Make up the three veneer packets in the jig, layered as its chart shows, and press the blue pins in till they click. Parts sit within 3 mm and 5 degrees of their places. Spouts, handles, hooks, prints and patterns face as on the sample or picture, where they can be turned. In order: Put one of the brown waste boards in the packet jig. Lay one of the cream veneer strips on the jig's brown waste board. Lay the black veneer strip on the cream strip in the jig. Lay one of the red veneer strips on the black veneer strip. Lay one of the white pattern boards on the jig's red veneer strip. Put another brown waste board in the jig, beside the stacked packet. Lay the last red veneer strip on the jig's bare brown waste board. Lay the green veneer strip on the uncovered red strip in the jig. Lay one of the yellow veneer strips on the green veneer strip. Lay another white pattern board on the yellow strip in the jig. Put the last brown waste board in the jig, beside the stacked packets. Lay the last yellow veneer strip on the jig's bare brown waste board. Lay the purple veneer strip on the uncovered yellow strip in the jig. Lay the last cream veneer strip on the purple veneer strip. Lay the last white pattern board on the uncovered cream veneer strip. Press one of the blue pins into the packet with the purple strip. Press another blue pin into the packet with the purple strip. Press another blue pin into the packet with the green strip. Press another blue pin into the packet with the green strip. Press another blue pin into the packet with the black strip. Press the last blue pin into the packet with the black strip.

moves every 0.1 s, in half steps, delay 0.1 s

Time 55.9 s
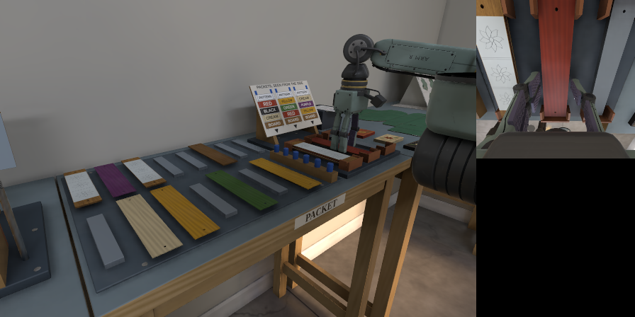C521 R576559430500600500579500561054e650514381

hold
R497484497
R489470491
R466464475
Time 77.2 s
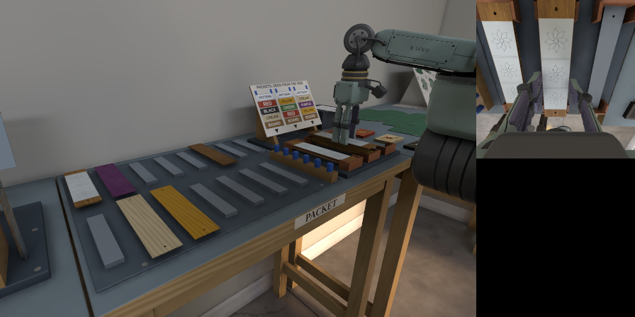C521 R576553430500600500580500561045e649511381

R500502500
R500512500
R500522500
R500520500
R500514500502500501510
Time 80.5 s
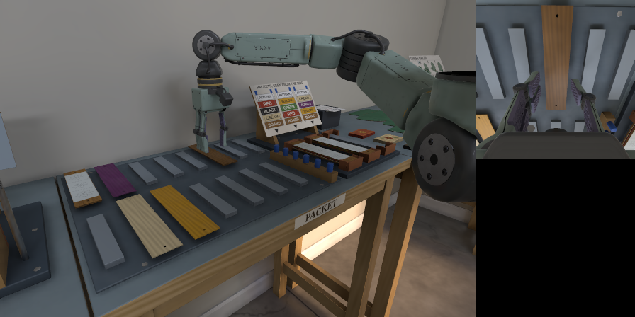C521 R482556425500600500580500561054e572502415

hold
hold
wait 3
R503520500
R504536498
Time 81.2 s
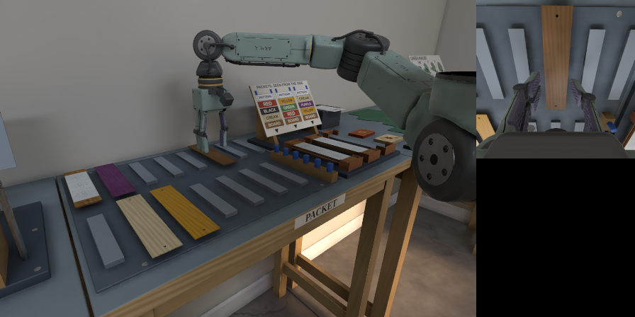C521 R483556425500600500580500561054e572502415

R504532498
R502516501500500500486
hold
R499502502
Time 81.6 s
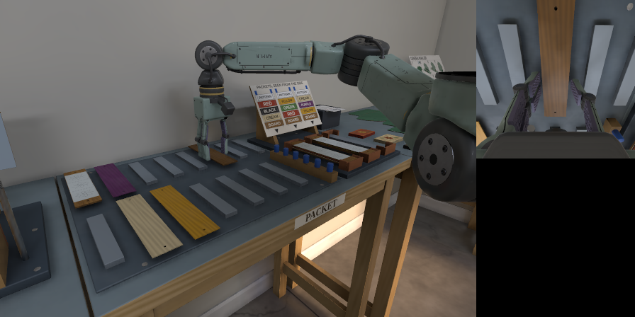C521 R483562425500600500580500560051e573505416

hold
hold
hold
hold
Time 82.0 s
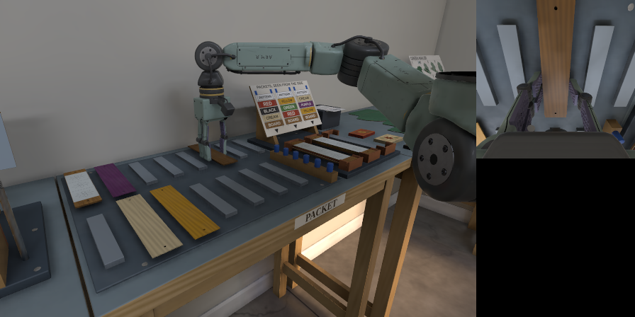C521 R483562425500600500580500561045e573505416

hold
R501486498
R508468496
R535454490
R564448483
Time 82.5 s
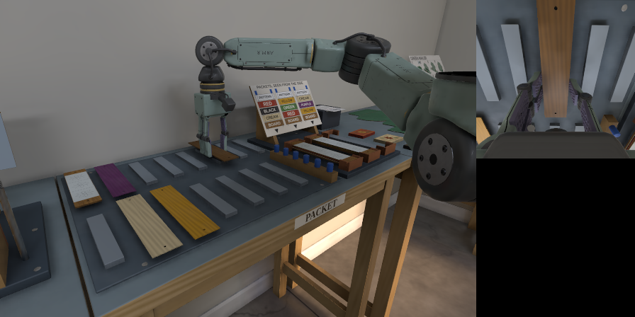C521 R484558424500600500580500561045e574503415

R588458475
R601472469
R609482468
R611488470
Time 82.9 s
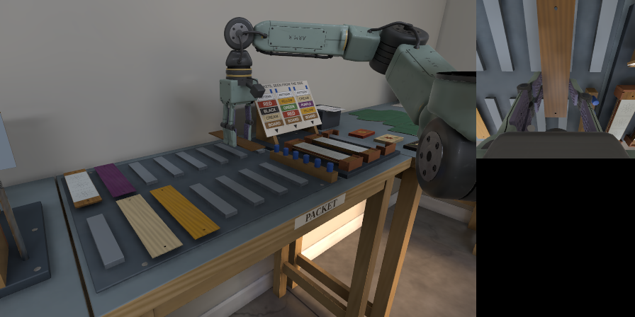C521 R503550419499600501580500561045e591498412

R613494476
R616498485e610506458
R618500496e606512453
R616500507e602518449
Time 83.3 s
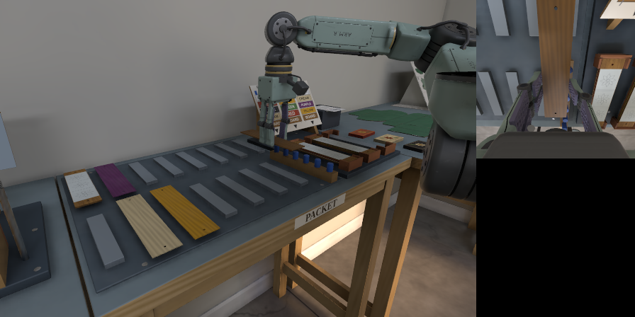C521 R527548414499600501580500561045e614499405

R613502520
R614502532
R609500544
R604500550
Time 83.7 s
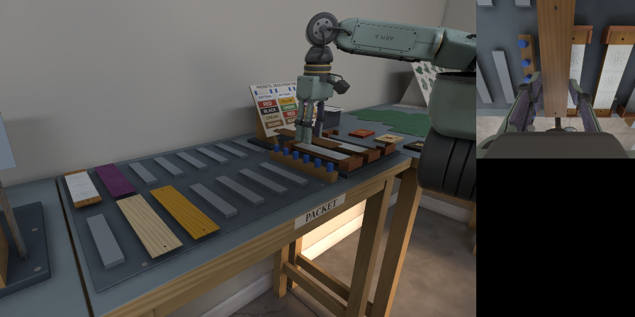C521 R551548419499600500580501561045e634504395

R602502556e550520455
R602504558
R602504558501502498500
R601506557e531516466
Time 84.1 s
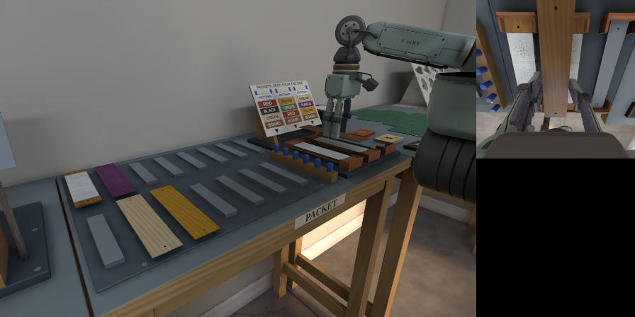C521 R572549431499600500580501561045e645510385

R595512555e525488461
R583514548e518486468
R560518534e512500482
R536520522
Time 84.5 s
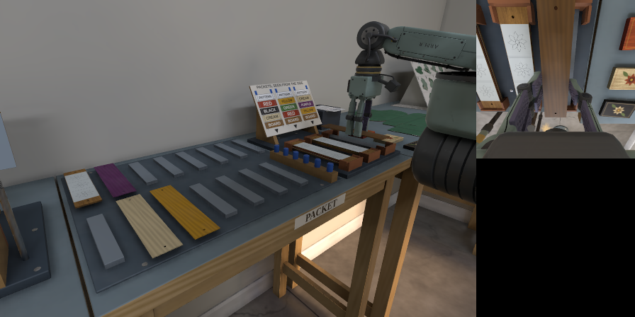C521 R592552442499600500580501560045e652511377

R515514510
hold
hold
hold
hold
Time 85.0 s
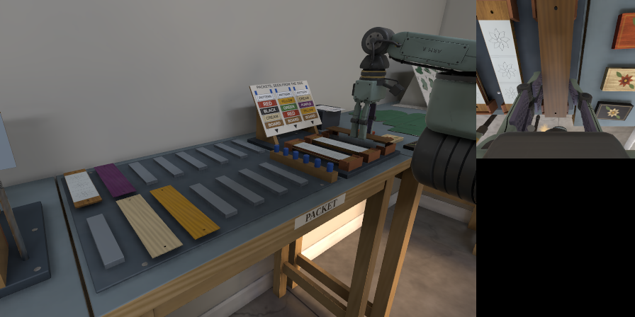C521 R594554443500600500580500560045e652512377

hold
R497512500
R497524500
R500528500
R500522500
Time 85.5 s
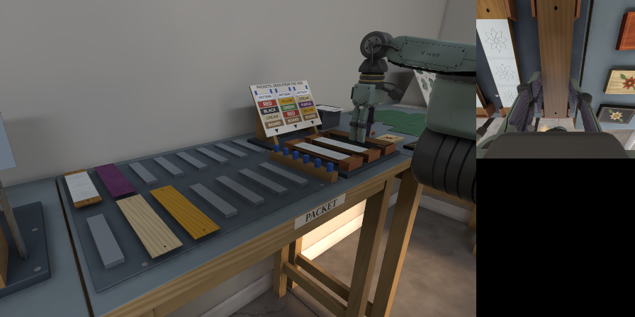C521 R594557443500600500580500560045e652513377

R500516500
R500510500500500500510
R500504500500500500508
hold
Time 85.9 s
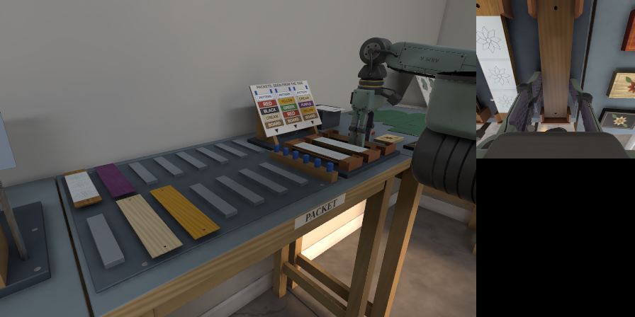C521 R594560443500600500580500560049e653515377

hold
hold
hold
R498486499
R492470494
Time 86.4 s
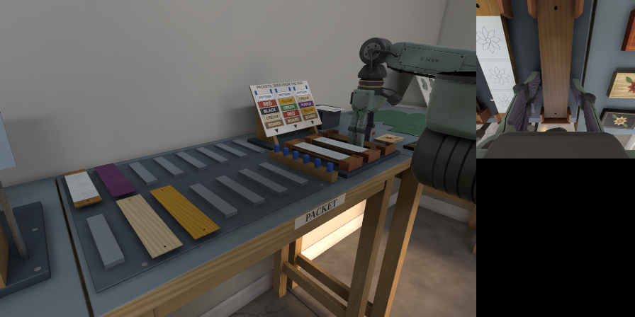C521 R594559443500600500580500560053e653514377

R469460477
R448460460
R429466444
R417476437
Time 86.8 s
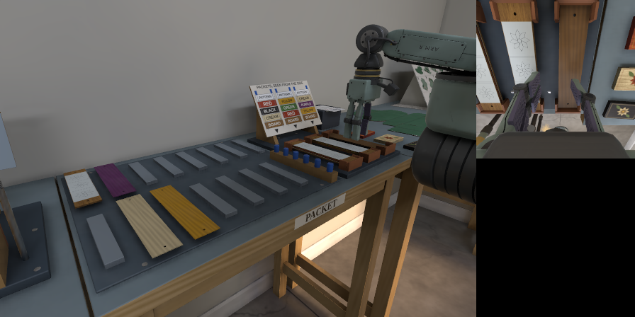C521 R586552437500600501580500560053e652511377

R413486433e478472518
R411490432e472470521
R413494433e468472526
R411498432e465474530
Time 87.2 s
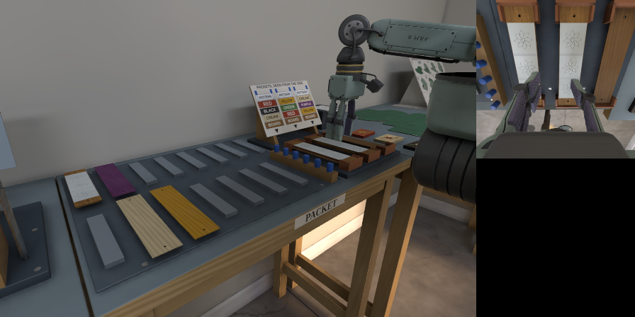C521 R568549423501600501580499560053e647505381

R413500433e459472534
R413500433e452470536
R414500434e445488548
R413500433e436502559
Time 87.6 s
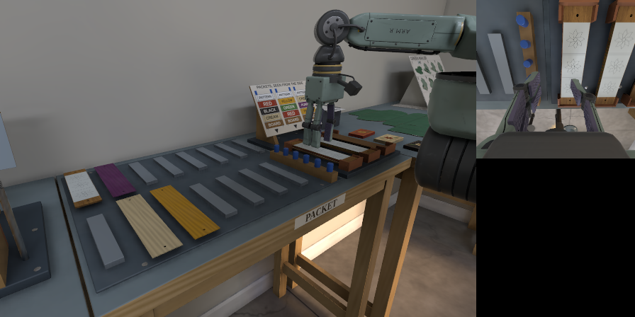C521 R549548409501600501580499560053e638498387

R413500433e429498558
R411500432e418504562
R413500433e409502557
R414502434e399510557
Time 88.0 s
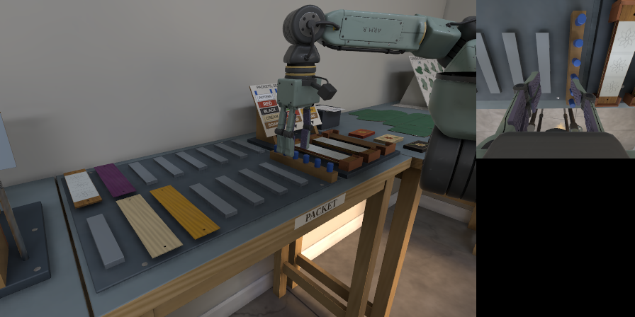C521 R529548393500600501580499560053e618498403

R411500432e392498546
R413500433e387502539
R413500433499498502500e382504533
R411502432e380500523
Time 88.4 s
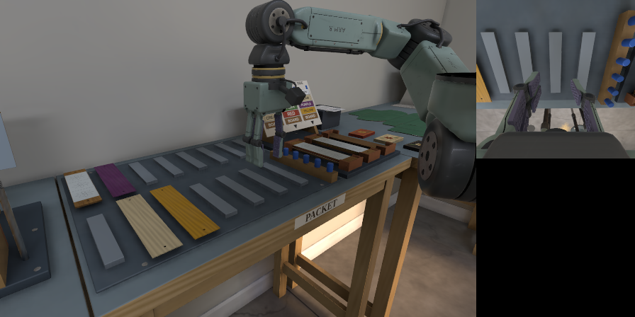C521 R513548380500600501580499560053e600497410

R413502433e378510516
R413502433e377508505
R413508433
R414510434e384506487
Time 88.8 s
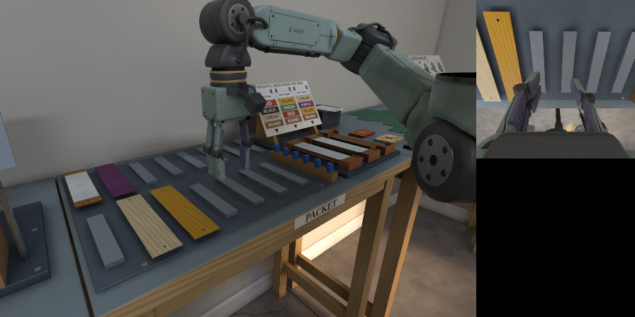C521 R494549366501600500580499560053e574498413

R419516438e388526488
R428524446
R451528462
R474524481
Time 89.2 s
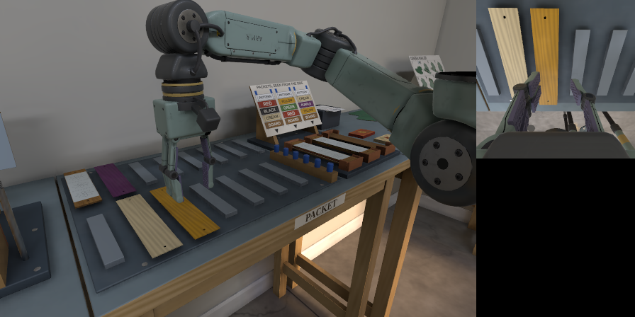C521 R477554353501600500580499561053e547501409

R491516495
R497506500
hold
hold
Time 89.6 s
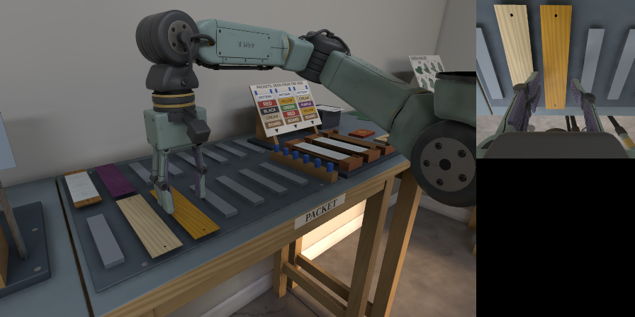C521 R476556352500600500580500561053e546502409

R501516498
R501532498
R501530498
R500518500500500500486
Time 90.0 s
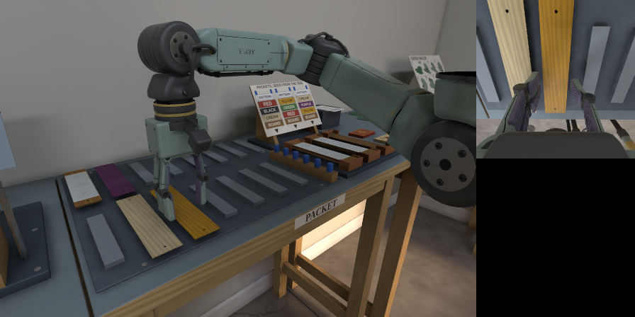C521 R476560352500600500580500561053e546503409

hold
R499502502
hold
hold
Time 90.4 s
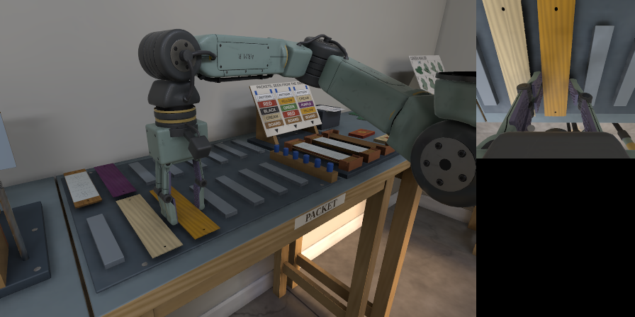C521 R476561352500600500580500561046e546504409

hold
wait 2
R502486501
R506470505
R525454520
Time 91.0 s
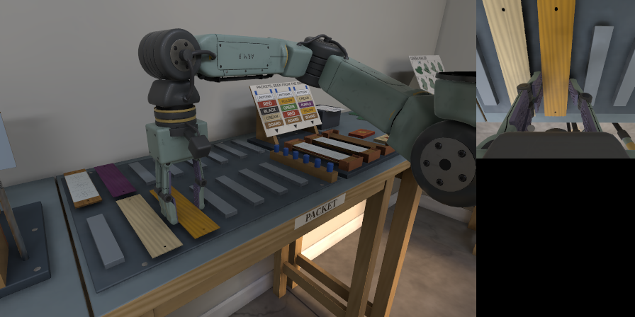C521 R476561352500600500580500561045e546504409

R548450539
R568458553
R581470562
R587482567
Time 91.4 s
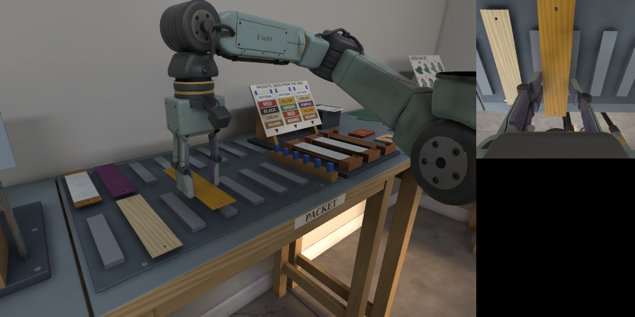C521 R485551359499600500580501561045e558501412

R589490568
R589494568
R587498567e611522501
R586500568e622500484
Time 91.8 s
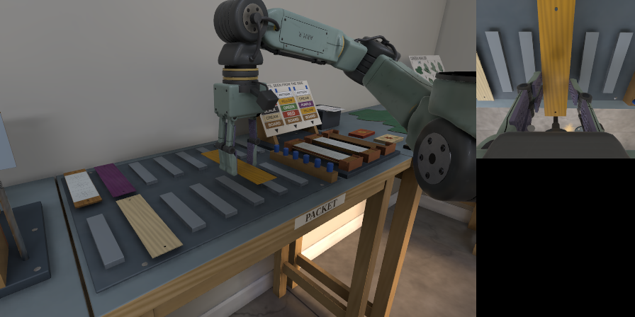C521 R503548373499600500580501561045e581506416

R588500570e625496474
R589500568e624488460
R587500567e614502459
R587500567e605502452
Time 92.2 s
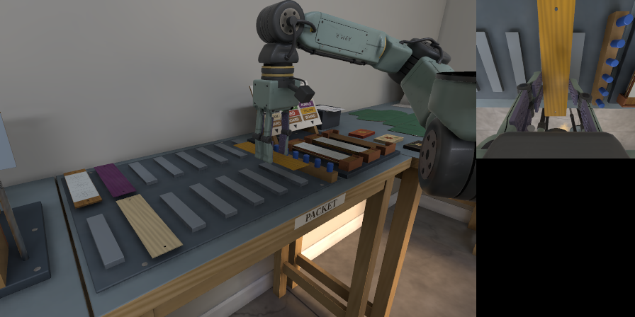C521 R522548388499600500580501561045e607506411

R586500568e596500447
R586500568e592492439
R587500567e581492437
R587500567e569506445
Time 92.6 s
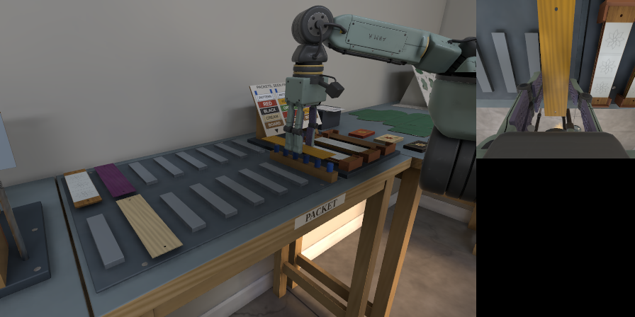C521 R540548402499600500579501561045e629506400

R589500568e561504444
R588500570e554496444
R585500567e541500453
R588500570
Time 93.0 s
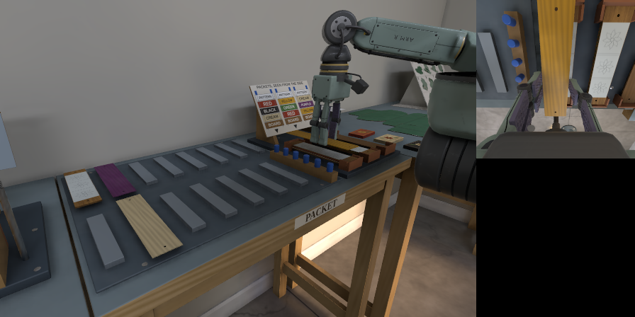C521 R561548418499600500580501561045e645507385

R589504568
R587506567
R583506566e519500474
R577510564e512480473
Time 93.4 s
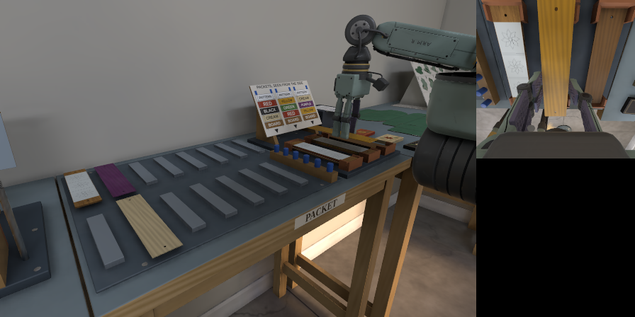C521 R580549432499600499580501561045e650511379

R572514557e508486481
R551518539
R531520525
R511512512
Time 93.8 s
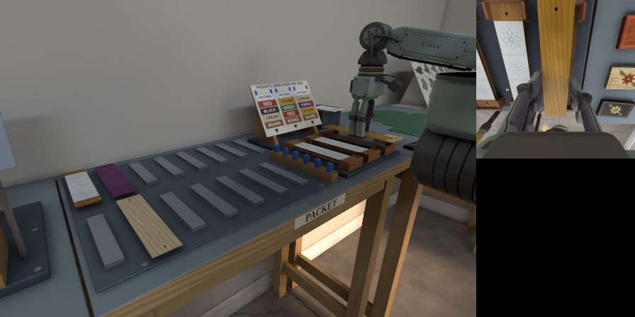C521 R593552442500600500580501561045e652511377

hold
hold
hold
hold
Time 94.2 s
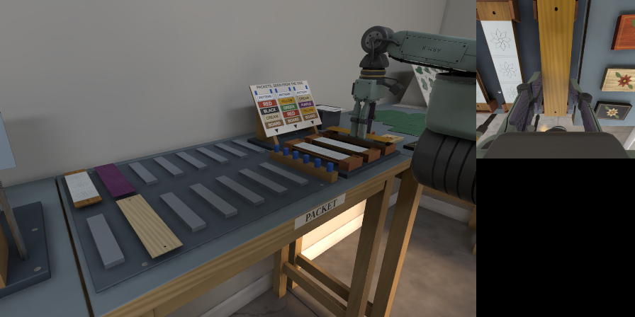C521 R594553443500600500580500561045e652511377

hold
R498500499
hold
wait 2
R500514500
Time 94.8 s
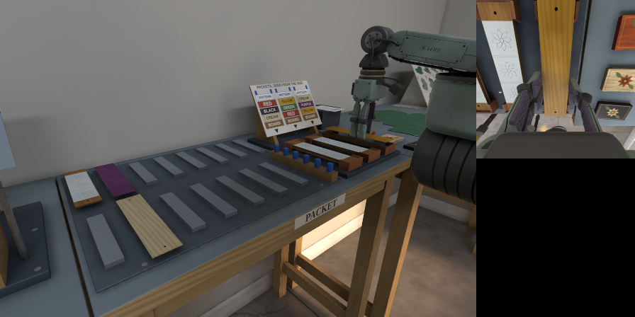C521 R593553443500600500580500561045e652511377

R500526500
R500526500
R500516500
R500510500
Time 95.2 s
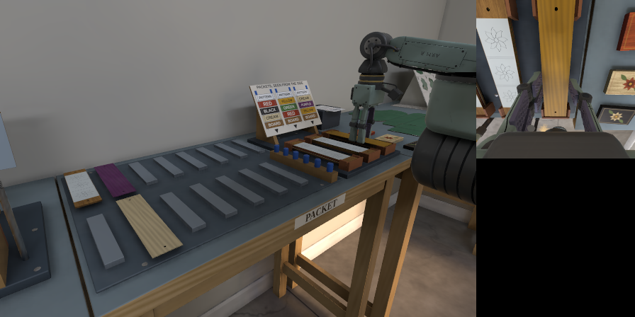C521 R593557443500600500580500561045e652513377

R500506500500500500510
R500504500500500500508
hold
hold
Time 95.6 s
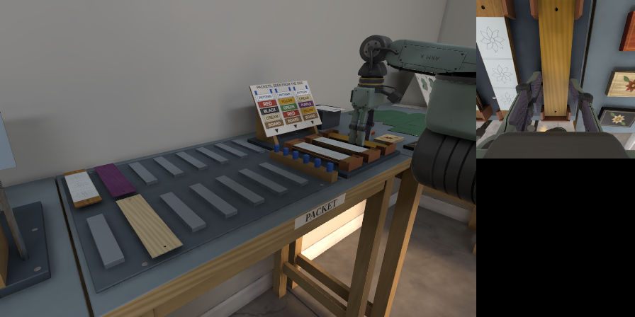C521 R593558443500600500580500560051e653514377

hold
hold
R494484498
R484468494
R456462484
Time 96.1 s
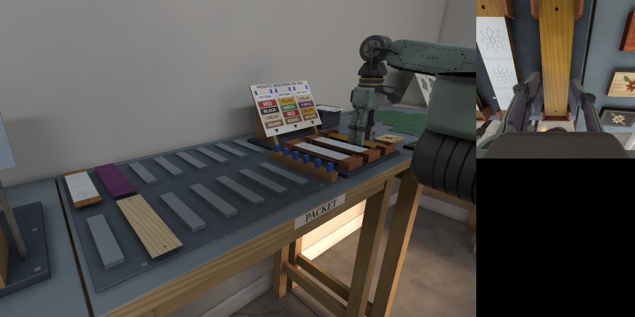C521 R593556443500600500580500560054e652512377

R425464474
R403474467
R394482462
R391490459
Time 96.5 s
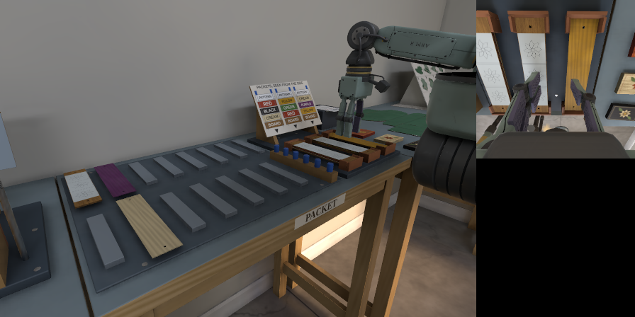C521 R576550437500600501580499560054e645507384

R390492461e446470546
R390496461499500502500e442470545
R388500460e435474547
R390502461e429480548
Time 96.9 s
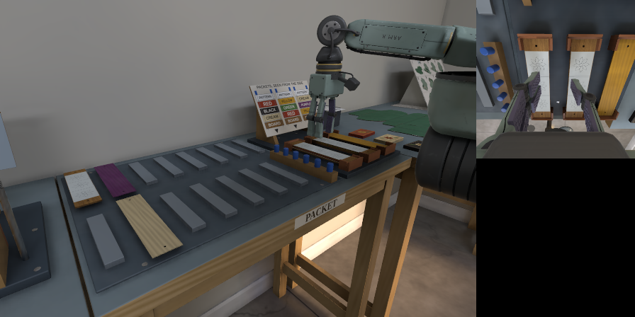C521 R556548430501600500580499560054e636502392

R388500462e422478547
R390498461e418484546
R390498461e411508554
R390500461e405514552
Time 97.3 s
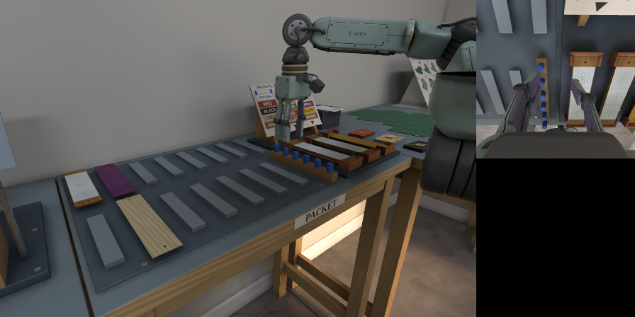C521 R533548421501600500580500560054e620497402

R391502462
R388500460
R388500460
R387500461e387516526
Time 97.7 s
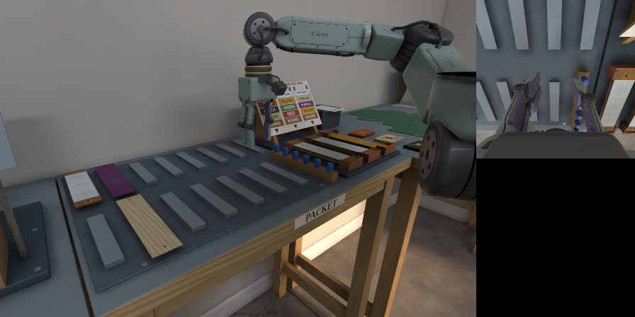C521 R509548413500600500580500560054e599498410

R390500464e388522519
R391502462
R393500461
R390498461
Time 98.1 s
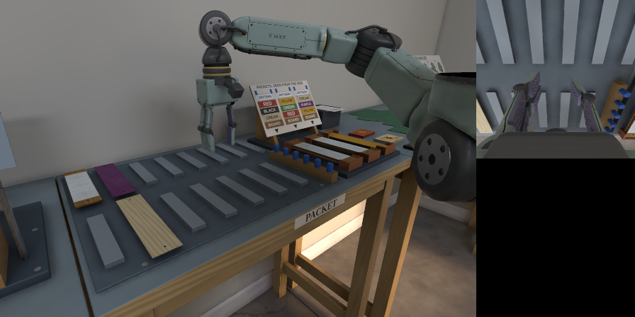C521 R483549404501600500580500560054e569500413

R388500462
R388502462
R388504460
R391506462
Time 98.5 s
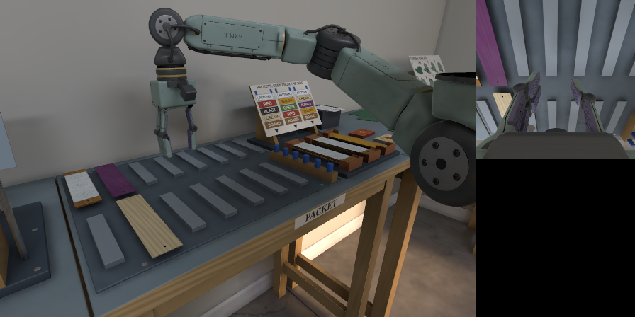C521 R460549395501600500580500560054e545501407

R390510464
R396516466
R405522468
R434528479
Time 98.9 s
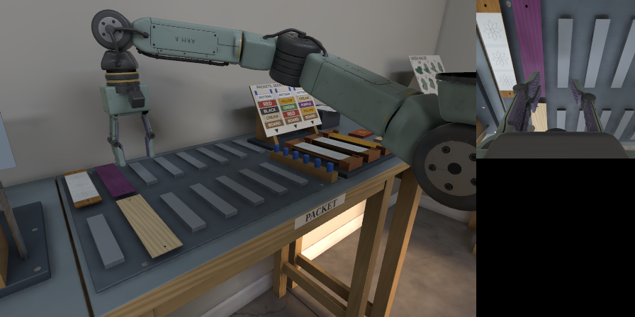C521 R437551387501600499580500560054e523504396

R462528489
R484518500
hold
hold
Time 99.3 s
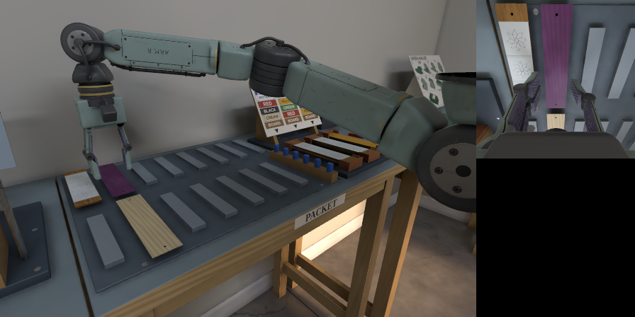C521 R430556385500600500580500560054e519507393

R502500501
R502504501
R502518501
R503532500
